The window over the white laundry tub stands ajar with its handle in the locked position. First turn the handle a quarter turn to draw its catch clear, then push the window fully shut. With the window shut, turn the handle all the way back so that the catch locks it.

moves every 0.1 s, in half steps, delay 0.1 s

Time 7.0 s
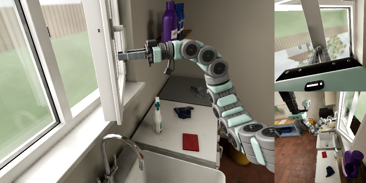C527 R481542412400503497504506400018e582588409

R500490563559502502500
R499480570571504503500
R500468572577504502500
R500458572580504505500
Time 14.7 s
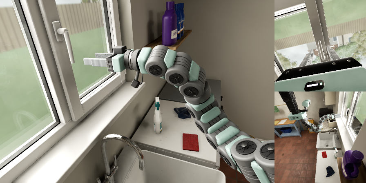C527 R456542408409503541459500409055e555585385

hold
hold
hold
hold
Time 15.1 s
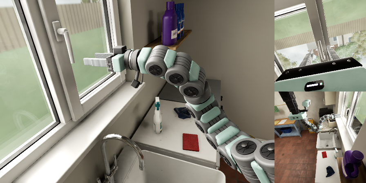C527 R456542408409503541459500409055e555585385

done
